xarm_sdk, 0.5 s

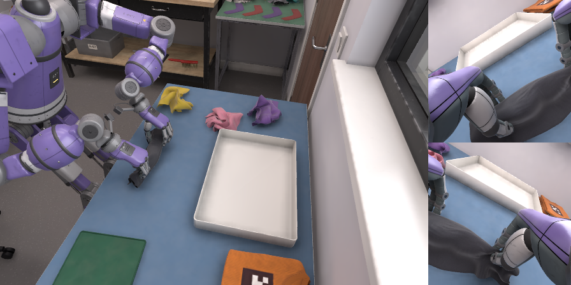R 433 -179 51, 3 11 -99, 100 -1 3, 0, tips 16 34 124, 21 49 125, 3 48 126, -12 54 121. L 433 -29 42, 3 -10 -99, -100 0 -3, 38, tips 16 -13 125, 22 -66 126, 4 -65 126, -13 -63 121. Base. Camera 790 -712 762, -15 71 -69, 97 24 3
right.set_servo_cartesian([433.0, -179.3, 51.0, 178.2, -6.3, 89.6])
right.set_gripper_position(1)
right.move_thumb(16.3, 33.9, 124.2)
right.move_index(20.9, 49.5, 125.2)
right.move_middle(2.7, 48.4, 125.8)
right.move_ring(-12.1, 54.4, 120.8)
left.set_servo_cartesian([432.5, -28.7, 42.3, -178.2, -5.9, -90.2])
left.set_gripper_position(338)
left.move_thumb(15.7, -12.5, 124.7)
left.move_index(21.6, -66.2, 126.2)
left.move_middle(4.0, -65.3, 125.8)
left.move_ring(-12.9, -63.1, 121.4)
base.move(0.0, 0.0, 0.0)

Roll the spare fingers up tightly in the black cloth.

right.set_servo_cartesian([447.3, -179.9, 42.9, 178.2, -6.3, 89.5])
right.set_gripper_position(0)
right.move_thumb(16.8, 51.0, 118.5)
right.move_index(19.7, 38.6, 120.6)
right.move_middle(4.2, 42.0, 122.1)
right.move_ring(-12.7, 54.5, 121.1)
left.set_servo_cartesian([447.7, -29.2, 32.5, -178.1, -6.0, -90.2])
left.set_gripper_position(206)
left.move_thumb(16.5, -36.6, 120.7)
left.move_index(20.5, -53.2, 122.7)
left.move_middle(3.8, -59.1, 123.3)
left.move_ring(-12.6, -61.2, 120.7)
base.move(0.0, 0.1, 0.0)
